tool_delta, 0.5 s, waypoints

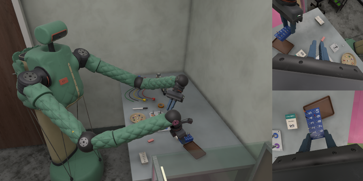R 255 868 867, 33 93 13, 36 0 -93, 40. L 197 756 1030, -44 71 -55, -78 1 63, 10. Camera 988, -1 51 86, 100 3 0

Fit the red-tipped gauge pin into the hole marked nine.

R528497516484501540490 L490542474499500500500
